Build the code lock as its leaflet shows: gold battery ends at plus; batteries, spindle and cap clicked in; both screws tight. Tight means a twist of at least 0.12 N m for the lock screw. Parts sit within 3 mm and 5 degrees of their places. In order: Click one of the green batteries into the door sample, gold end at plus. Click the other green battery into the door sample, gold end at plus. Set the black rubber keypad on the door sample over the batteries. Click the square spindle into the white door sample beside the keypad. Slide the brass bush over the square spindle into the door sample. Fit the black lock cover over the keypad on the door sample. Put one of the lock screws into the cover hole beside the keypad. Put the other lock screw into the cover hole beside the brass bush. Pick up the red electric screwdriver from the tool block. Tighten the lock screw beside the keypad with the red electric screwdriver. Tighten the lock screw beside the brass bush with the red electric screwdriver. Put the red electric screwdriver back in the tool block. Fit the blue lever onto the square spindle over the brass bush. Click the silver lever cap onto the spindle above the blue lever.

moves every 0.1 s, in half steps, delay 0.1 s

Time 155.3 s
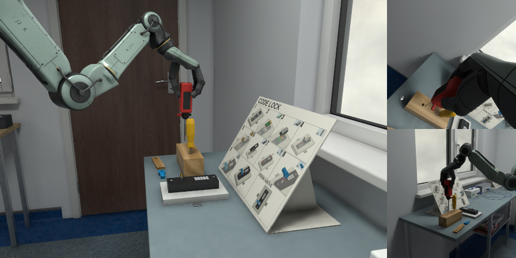C514 R496527513501600499598500520035t521529648i527584650m504584650r484576646e418517451

R504516501
hold
R501500498500500497500
hold
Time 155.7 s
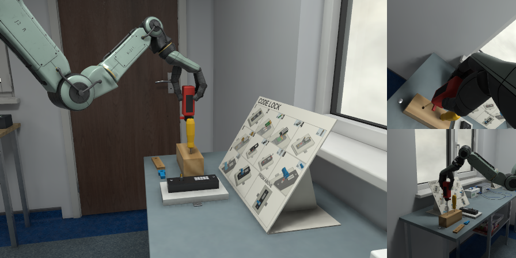C514 R497529514502600499598498520036t519529648i527583650m504584651r484576646e417518451

hold
R498498499
R497500500500502500500
R494504501498506499500
R493506502498506499500
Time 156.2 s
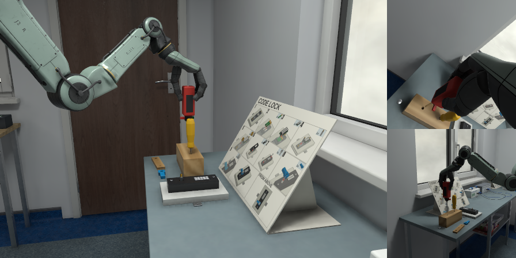C514 R497530514503600499598497519036t519529648i527583650m504584651r484576646e417518451

R493508502500506497500
R493508502498504496500
R494508501498504499500
R497508500
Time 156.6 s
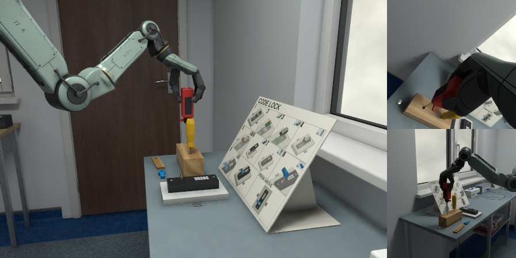C514 R496532515505600497599496515036t519529648i527583650m504584651r484576646e415519451

R500508500
R500506500
hold
hold
